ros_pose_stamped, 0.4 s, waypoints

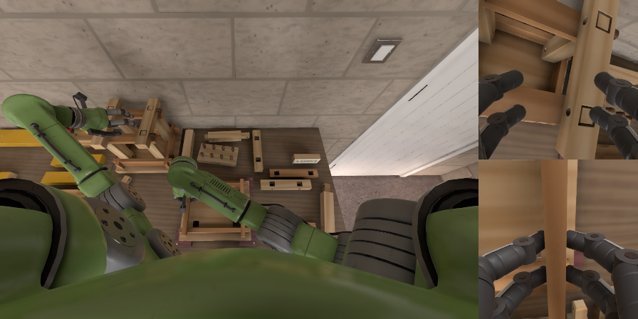R 288 212 107, -1 19 -98, -2 98 19, 9, tips 19 -14 145, 18 11 145, -18 11 145, -18 -15 145. L 513 440 289, 50 -25 -83, 18 -90 39, 63, tips 18 40 146, 18 -39 146, -18 -40 146, -18 39 146. Base. Head 0 63. Camera 95 3 822, 45 0 -89, 0 -100 0
right_pose: {position: {x: 0.2883, y: 0.2122, z: 0.1074}, orientation: {x: 0.012, y: -0.995, z: -0.095, w: 0.003}}
right_gripper: {position: 0.0091}
right_thumb: {thumb_x: 0.0189, thumb_y: -0.0138, thumb_z: 0.1453}
right_index: {index_x: 0.0184, index_y: 0.0113, index_z: 0.1453}
right_middle: {middle_x: -0.0184, middle_y: 0.0107, middle_z: 0.1451}
right_ring: {ring_x: -0.0184, ring_y: -0.0146, ring_z: 0.1450}
left_pose: {position: {x: 0.5130, y: 0.4404, z: 0.2893}, orientation: {x: 0.946, y: 0.140, z: 0.238, w: 0.168}}
left_gripper: {position: 0.0629}
left_thumb: {thumb_x: 0.0185, thumb_y: 0.0397, thumb_z: 0.1464}
left_index: {index_x: 0.0184, index_y: -0.0392, index_z: 0.1462}
left_middle: {middle_x: -0.0184, middle_y: -0.0396, middle_z: 0.1465}
left_ring: {ring_x: -0.0184, ring_y: 0.0394, ring_z: 0.1463}
base: {forward: 0.0000, left: 0.0000, turn_left: 0.000}
head: {pan: 0.000, tilt: 1.100}

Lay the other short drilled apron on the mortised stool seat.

right_pose: {position: {x: 0.2887, y: 0.2166, z: 0.0991}, orientation: {x: 0.012, y: -1.000, z: -0.020, w: 0.005}}
right_gripper: {position: 0.0000}
right_thumb: {thumb_x: 0.0188, thumb_y: 0.0127, thumb_z: 0.1298}
right_index: {index_x: 0.0184, index_y: -0.0252, index_z: 0.1212}
right_middle: {middle_x: -0.0184, middle_y: -0.0255, middle_z: 0.1217}
right_ring: {ring_x: -0.0184, ring_y: 0.0203, ring_z: 0.1250}
left_pose: {position: {x: 0.5132, y: 0.4402, z: 0.2892}, orientation: {x: 0.946, y: 0.139, z: 0.238, w: 0.169}}
left_gripper: {position: 0.0628}
left_thumb: {thumb_x: 0.0185, thumb_y: 0.0398, thumb_z: 0.1464}
left_index: {index_x: 0.0184, index_y: -0.0395, index_z: 0.1462}
left_middle: {middle_x: -0.0184, middle_y: -0.0397, middle_z: 0.1465}
left_ring: {ring_x: -0.0184, ring_y: 0.0395, ring_z: 0.1463}
base: {forward: 0.0002, left: -0.0002, turn_left: 0.000}
